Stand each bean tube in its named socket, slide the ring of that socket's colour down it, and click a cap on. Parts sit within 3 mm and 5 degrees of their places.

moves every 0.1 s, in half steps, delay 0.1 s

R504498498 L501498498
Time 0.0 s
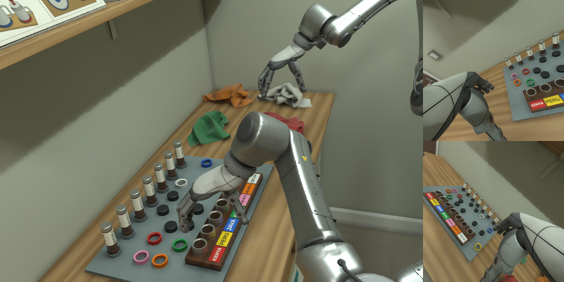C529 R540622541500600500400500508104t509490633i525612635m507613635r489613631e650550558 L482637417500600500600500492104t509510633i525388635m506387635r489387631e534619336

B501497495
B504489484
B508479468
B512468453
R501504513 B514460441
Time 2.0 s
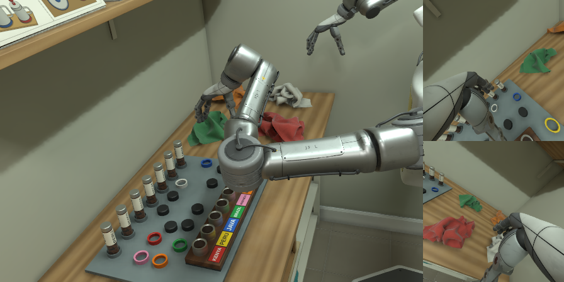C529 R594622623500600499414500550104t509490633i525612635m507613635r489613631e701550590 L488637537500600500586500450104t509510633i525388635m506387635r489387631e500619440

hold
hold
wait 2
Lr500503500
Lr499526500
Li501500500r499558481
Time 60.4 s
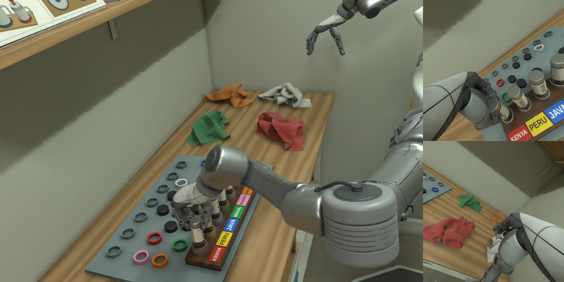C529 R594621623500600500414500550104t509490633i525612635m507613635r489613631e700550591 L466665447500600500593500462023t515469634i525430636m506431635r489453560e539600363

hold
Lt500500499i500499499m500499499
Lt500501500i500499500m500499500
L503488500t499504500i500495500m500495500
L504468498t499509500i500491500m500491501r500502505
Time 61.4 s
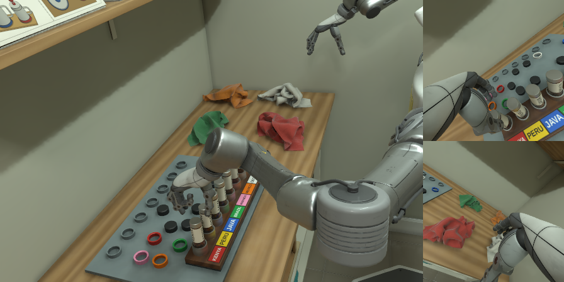C529 R594621623500600500414500550104t509490633i525612635m507613635r489613631e700550591 L467656456500600500593500462054t513484634i526414636m506414635r489456569e530606369

L477504607e416572585
L479516608e421562596
L477526607e433560599
L476536604e444560598
L476542601e453554599
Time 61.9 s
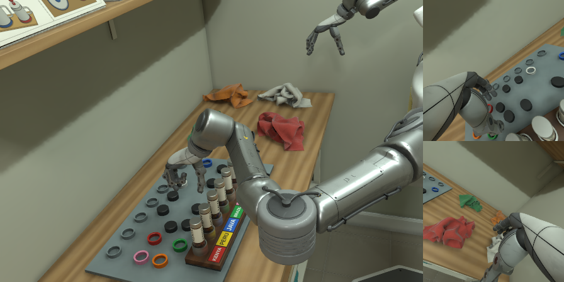C529 R594622623500600500414500550104t509490633i525612635m507613635r489613631e700550591 L461659482501600500593499462055t513485634i526414636m506414635r489456571e514620388

L477548600e461548598
L476548598
L477550597
L478552595
L477552592
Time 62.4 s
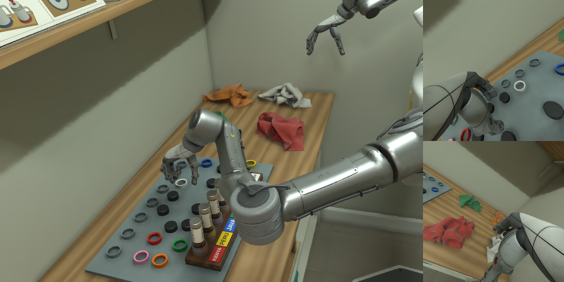C529 R594622623500600500414500550104t509490633i525612635m507613635r489613631e701550590 L454671509501600500592499462055t513485634i526414636m506414635r489456571e504632414

L478552588
L482542573
L487532552
L492520531
hold
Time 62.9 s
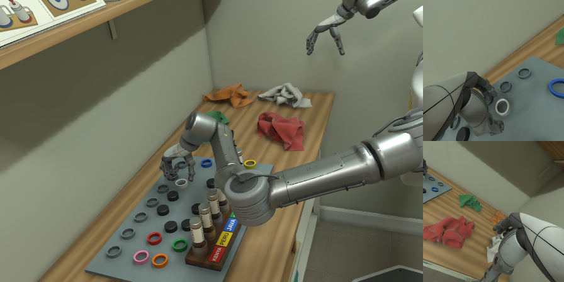C529 R594622623500600500414500550104t509490633i525612635m507613635r489613631e701550590 L450683531501600499592499462055t513485634i526414636m506414635r489456571e503640436

L498500499
hold
hold
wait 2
L498498496
hold
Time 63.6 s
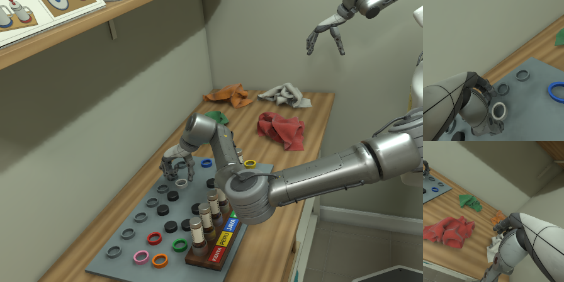C529 R594622623500600499414500550104t509490633i525612635m507613635r489613631e701550590 L449684532500600500593500462055t513485634i526414636m506414635r489456571e503641438

hold
hold
L502514497t501496500i500504500m500503500
L502528497t501493500i500507500m500507500
L502528497t502490500i500510500m500510500
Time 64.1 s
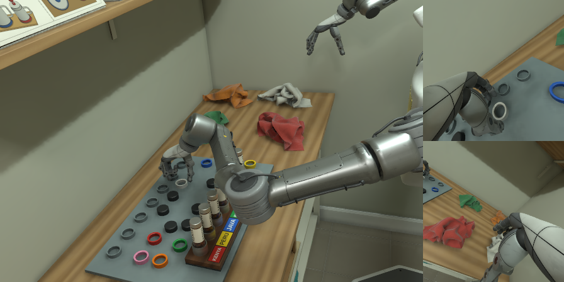C529 R594622623500600499414500550104t509490633i525612635m507613635r489613631e701550590 L449686532500600500593500462051t513483634i526416636m506415635r489456571e503643438

L501518498t502490500i500506500m500510500
L501508498t501497500i500506500m500504500
Lt500501500i500502500m501500500
Lt501489497i499507498m500505498r500500498
Lt502475493i498512497m500511496r500500497
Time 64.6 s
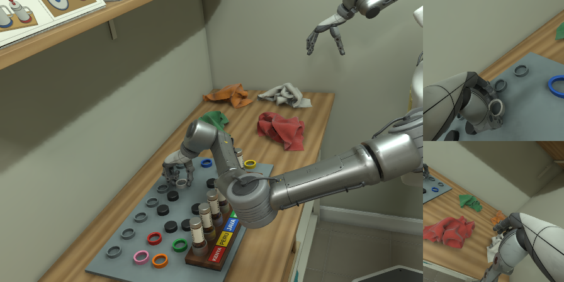C529 R594622623500600499414500550104t509490633i525612635m507613635r489613631e701550590 L449690532500600500593500462036t514477634i526424636m507424635r489456571e504644438

Lt502479494i499510497m500509497r500500497
L504496498t501480495i499511497m500510497r500500497
L514478498t501482496i499511498m500509498r500500497e497488498
L527458497t501483496i498510498r500500497e494478495
L546440498t501482496r500500497e494474488
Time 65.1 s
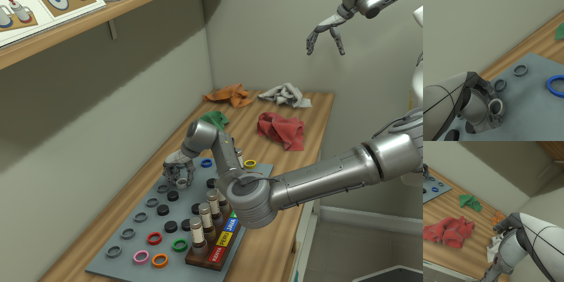C529 R594622623500600499414500550104t509490633i525612635m507613635r489613631e701550590 L450687532500600500593500462033t515474634i526425635m507425635r489456566e503642437

L561432497t501483496i498509498m499508497r500499497
L573426498t501483496r500499497
L581422497t501482496r500499497
L588424495t501481496
L589424493t501482496r500499498
